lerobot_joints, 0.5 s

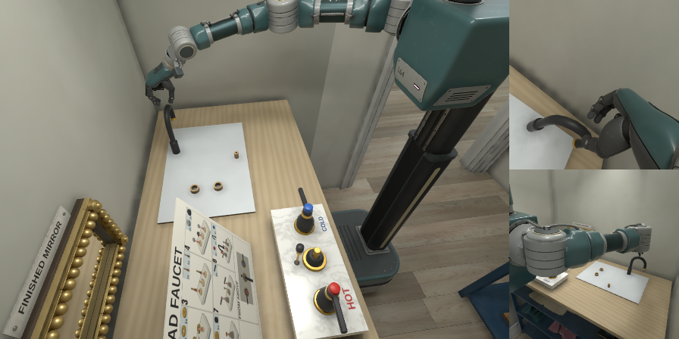R joints 87 27 -99 42 74 -47 21, 795 -257 208, 2 -16 -99, 100 3 2, 27, tips 15 26 125, 23 68 125, 7 68 126, -10 40 66, -21 39 60. Torso joints 772. Base. Camera 566 580 717, -7 -67 -74, -99 12 -2
{"j1.pos": 86.7, "j2.pos": 27.0, "j3.pos": -98.6, "j4.pos": 42.1, "j5.pos": 73.7, "j6.pos": -46.6, "j7.pos": 20.5, "grip.pos": 28, "thumb_x.pos": 15.0, "thumb_y.pos": 26.0, "thumb_z.pos": 124.5, "index_x.pos": 23.3, "index_y.pos": 67.6, "index_z.pos": 125.3, "middle_x.pos": 6.6, "middle_y.pos": 68.1, "middle_z.pos": 125.6, "ring_x.pos": -9.6, "ring_y.pos": 39.9, "ring_z.pos": 66.3, "little_x.pos": -21.4, "little_y.pos": 39.2, "little_z.pos": 59.9, "t1.pos": 772.0, "forward.pos": 0.0, "left.pos": 0.0, "turn_left.pos": 0.0}

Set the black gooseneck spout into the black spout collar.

{"j1.pos": 86.8, "j2.pos": 27.0, "j3.pos": -98.7, "j4.pos": 42.5, "j5.pos": 73.4, "j6.pos": -46.8, "j7.pos": 21.0, "grip.pos": 28, "thumb_x.pos": 15.1, "thumb_y.pos": 25.7, "thumb_z.pos": 124.6, "index_x.pos": 23.6, "index_y.pos": 67.4, "index_z.pos": 126.0, "middle_x.pos": 6.6, "middle_y.pos": 68.3, "middle_z.pos": 125.7, "ring_x.pos": -9.7, "ring_y.pos": 39.9, "ring_z.pos": 65.7, "little_x.pos": -21.7, "little_y.pos": 39.2, "little_z.pos": 59.2, "t1.pos": 772.0, "forward.pos": 0.0, "left.pos": 0.1, "turn_left.pos": 0.0}
